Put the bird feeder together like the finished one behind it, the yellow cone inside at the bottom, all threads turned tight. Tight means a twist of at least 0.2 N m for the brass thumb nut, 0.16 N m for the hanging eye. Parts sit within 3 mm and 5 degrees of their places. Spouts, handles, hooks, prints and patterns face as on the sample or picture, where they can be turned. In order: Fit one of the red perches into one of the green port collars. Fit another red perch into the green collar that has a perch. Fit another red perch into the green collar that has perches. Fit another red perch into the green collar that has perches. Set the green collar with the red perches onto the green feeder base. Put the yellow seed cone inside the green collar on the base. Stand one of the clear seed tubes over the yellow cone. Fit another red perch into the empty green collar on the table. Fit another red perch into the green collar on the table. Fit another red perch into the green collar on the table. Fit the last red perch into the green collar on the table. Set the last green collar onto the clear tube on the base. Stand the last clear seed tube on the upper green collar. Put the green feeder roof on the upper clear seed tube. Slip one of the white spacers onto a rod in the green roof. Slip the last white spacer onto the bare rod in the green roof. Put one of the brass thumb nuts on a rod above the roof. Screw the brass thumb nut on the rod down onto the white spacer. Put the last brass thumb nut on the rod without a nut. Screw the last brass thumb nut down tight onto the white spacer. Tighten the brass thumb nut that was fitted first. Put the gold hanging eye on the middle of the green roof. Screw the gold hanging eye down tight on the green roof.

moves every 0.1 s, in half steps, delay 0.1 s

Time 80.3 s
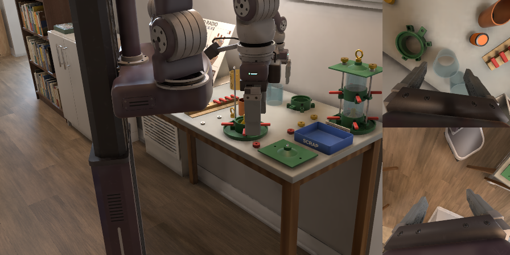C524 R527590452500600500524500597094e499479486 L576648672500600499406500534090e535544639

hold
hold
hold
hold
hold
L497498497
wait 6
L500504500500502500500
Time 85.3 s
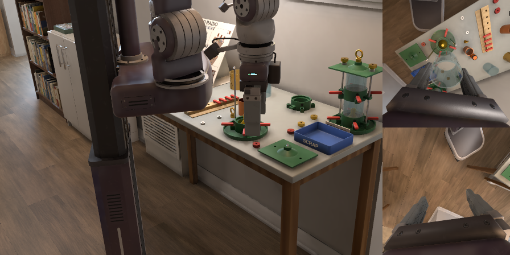C524 R527590451500600500524500597094e499479486 L542594610500600501507499600068e496486597

L483536486499510503500
L497562497
L503582501
L503590501499500498500
L500594500
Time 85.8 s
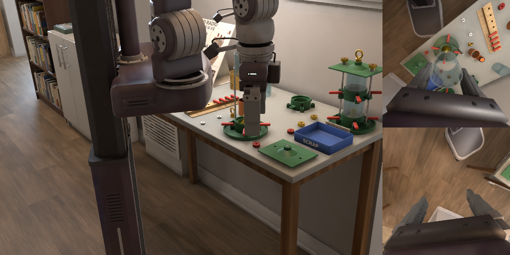C524 R527590451500600500524500597094e499479486 L538605606499600500517500599068e502489598

L500594500
L500592500
L500586500
L500572500
L500558500
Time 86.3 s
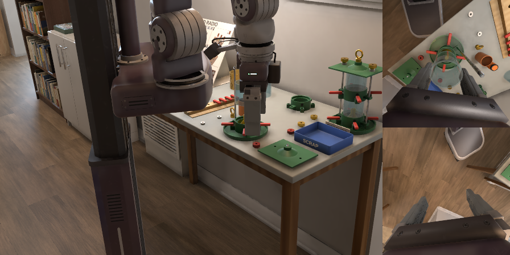C524 R527590451500600500524500597094e499479486 L538630606499600500517500599068e520506602

L500542500
L498528501
L498514501
L501506502
L498502501
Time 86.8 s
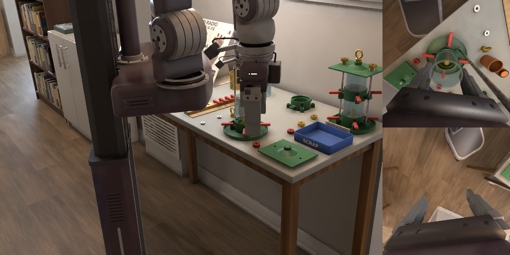C524 R527590451500600500524500597094e499479486 L538641606500600500517500599068e526515604

L498500501
Le550492514
Le550492514
Le550492514
Le550492514
Le550492514
L501500502
Le551494516
Le550492514
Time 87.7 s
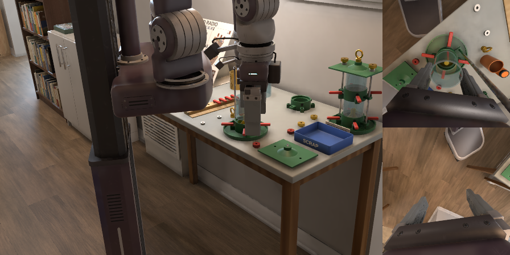C524 R527590451500600500524500597094e499479486 L538641606500600500517500599068e526515604

L498498501
Le550492514
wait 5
L500502500
L500504500
Re500498500 L500508500e494510500
L500510500e494512500
